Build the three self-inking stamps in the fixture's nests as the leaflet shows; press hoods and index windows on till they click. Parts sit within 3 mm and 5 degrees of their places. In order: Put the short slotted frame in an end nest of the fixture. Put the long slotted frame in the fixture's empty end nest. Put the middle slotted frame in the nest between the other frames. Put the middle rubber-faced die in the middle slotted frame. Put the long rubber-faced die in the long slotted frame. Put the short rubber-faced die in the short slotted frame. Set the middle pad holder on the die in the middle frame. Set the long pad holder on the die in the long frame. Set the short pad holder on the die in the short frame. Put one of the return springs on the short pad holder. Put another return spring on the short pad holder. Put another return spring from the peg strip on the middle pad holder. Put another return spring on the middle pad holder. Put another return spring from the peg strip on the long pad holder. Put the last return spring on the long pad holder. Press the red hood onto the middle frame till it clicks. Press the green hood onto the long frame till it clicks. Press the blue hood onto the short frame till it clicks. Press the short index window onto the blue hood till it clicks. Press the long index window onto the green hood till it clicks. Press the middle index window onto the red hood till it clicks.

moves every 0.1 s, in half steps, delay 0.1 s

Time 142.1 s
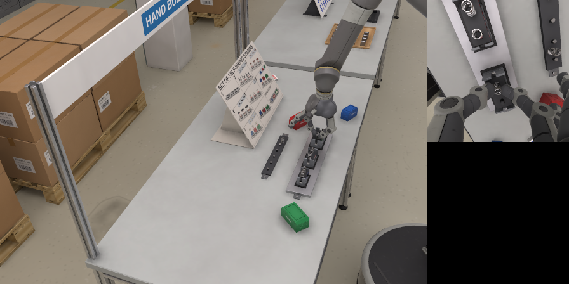C537 R581770614496600505427493568009t500483676i530605671m500515678r470605671e625612598

Rt500504499m500494498
Rt500501500m500498500
Rt500499500m500501500
Rt500498500m500502500
Rt500497499m500503499
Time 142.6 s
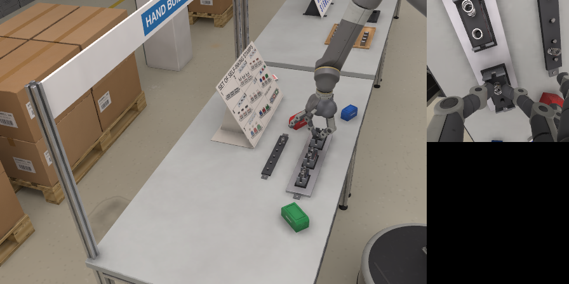C537 R581770614496600505427493568011t500482677i530605671m500516679r470605671e625612598

Rt500495500m500504500
Rt500495500i500510494m500505500r500509494
Ri500513491m500503500r500514490
Ri500514490r500514490
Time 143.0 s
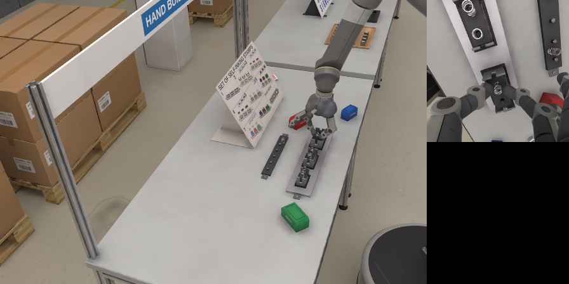C537 R581770614496600505427493568019t500478676i530606670m500520679r470606671e625612598

Ri500511491r500511491
R500498500i500508494r500507494
R500484500i500505496r500505496
R496470495m500501500
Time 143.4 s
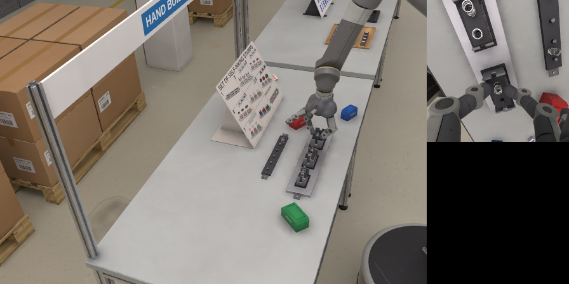C537 R581770614496600505427493568022t500476676i530622659m500521678r470621659e625612598

R468468474500512500500
R436474457500524500500i500501499
R405492482500530500500
R391506525500532500500
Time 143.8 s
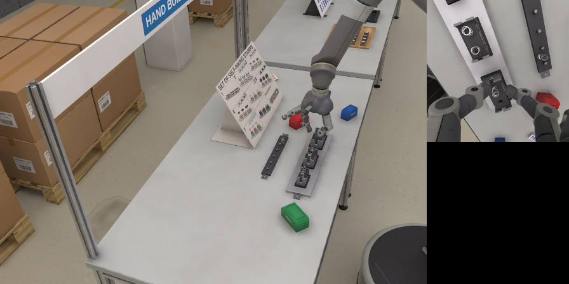C537 R574763609496600506434493574023t500476676i530624657m500522678r470625657e625609593

R398512558498530501500
R414512566500526503500
R443514547501520502500
R469516525501512502500
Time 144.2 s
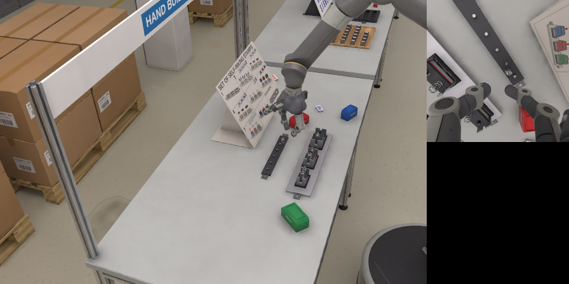C537 R552766619497600506452493588023t500476676i530624657m500522678r470625657e616622594

R487510513
R497502505500502503500
hold
hold
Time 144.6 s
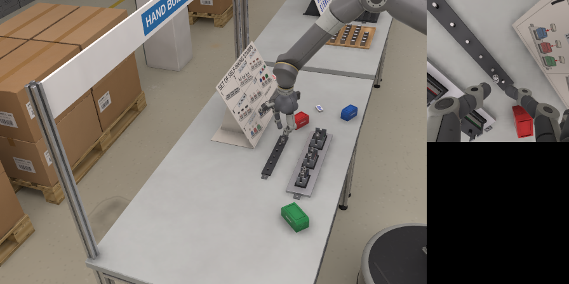C537 R548768622497600506458493590023t500476676i530625657m500522678r470625657e613627595

R502520499
R503538500
R503538500e491524508
R500528500e494518508
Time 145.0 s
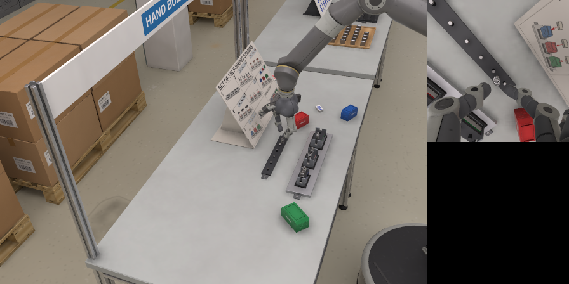C537 R548772622497600506458493590023t500476676i530625657m500522678r470625657e612629596

R500522500e494516505
R500522500t500506500m500495500e494516502
R500518500m500494500e496512501
R500508500t500506500e497506500
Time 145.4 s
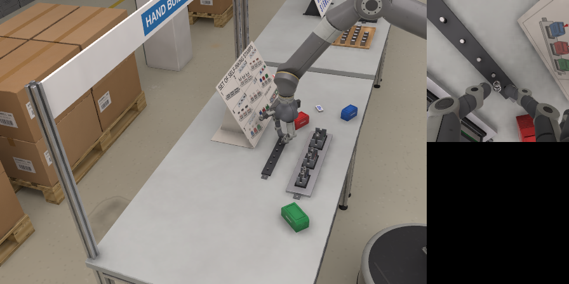C537 R548778622497600506458493590022t500476676i530625657m500522678r470625657e611633597

R500502500t500506499m500494499e500502500
Rt500506500m500494500
Rt500502499m500497499
Rt500504498i500496504m500493497r500498502
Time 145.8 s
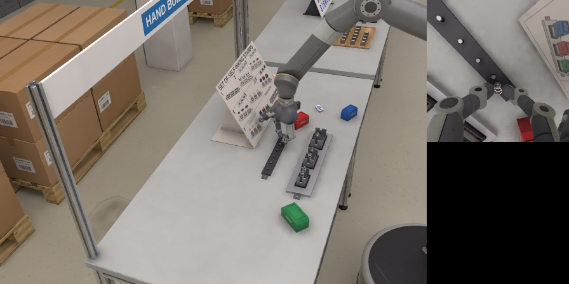C537 R548779622497600506458493590011t500482676i530625657m500516679r470625657e610634597

Ri500493506r500494505
Rt500506498m500492497r500493506
Ri500493506r500493506
R500498500i500492506r500493505
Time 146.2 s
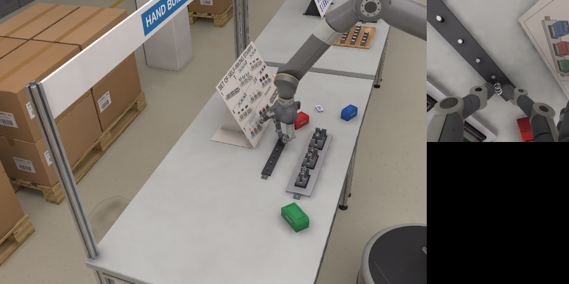C537 R548779622497600506458493590010t500483676i530619662m500515678r470620661e610634597

R500494500
R502484499i500497502r500497502
R502470499i500497502r500496503
R510446500502496499500i500497502r500495503
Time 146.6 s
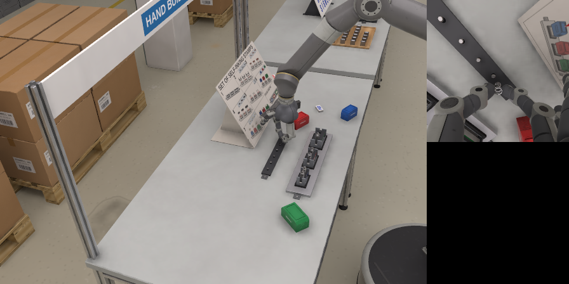C537 R548777622497600506458493590009t500483676i530612667m500516678r470613666e611633597

R526428500502490499500
R552430501500486500500
R582448502500486500500r500497502
R599474501500488500500
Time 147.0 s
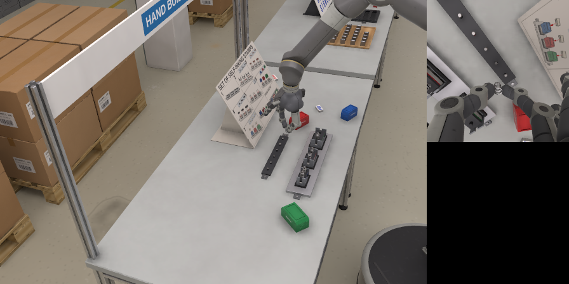C537 R554764622496600507452492587009t500483676i530609669m500516678r470608670e618620596

R604492500500488500500
R598504499499488498500
R587510501499488498500e532476523
R559518503500492497500e517492520
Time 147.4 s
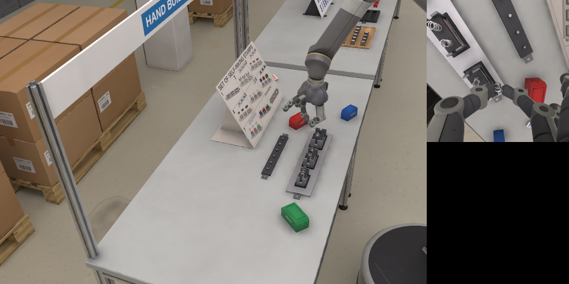C537 R576761622494600507444491582009t500483676i530609669m500516678r470605671e628608598

R530518501500496497500e502504512
R510514500499498498500e498506504
R503504500e498502501
Re499500498
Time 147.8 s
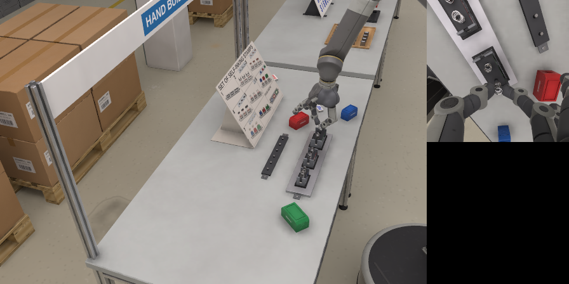C537 R585764623495600506440492579009t500483676i530609669m500516678r470605671e630607601

hold
hold
R499510498
R499520498
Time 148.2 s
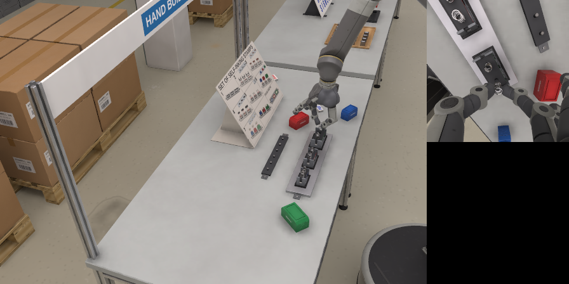C537 R585764623495600506440492580009t500483676i530609669m500516678r470605671e630607601

R499522498
R499518498
R500514500
R500512500
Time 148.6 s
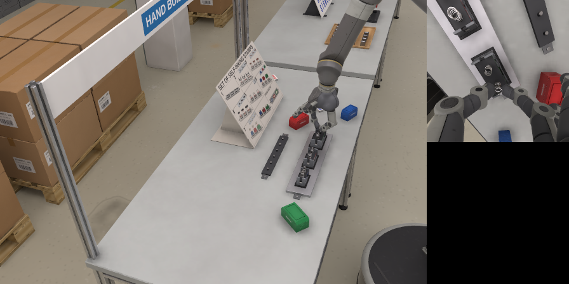C537 R585768622495600506440492580009t500483676i530609669m500516678r470605671e628610601

R500508500
hold
hold
Rt500504499i500499500m500494498
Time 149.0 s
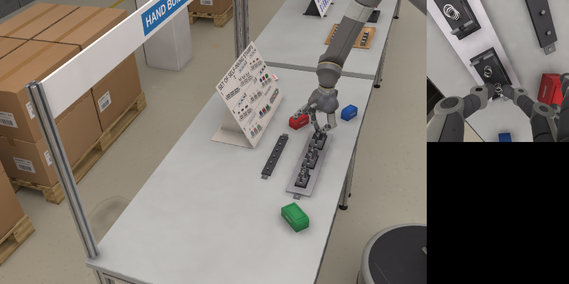C537 R584770623495600506440492580009t500483676i530609669m500516678r470605671e627612602

Rt500501500m500498500
Rt500499500i500501500m500501500
Rt500498500m500502500
Rt500497500m500503500
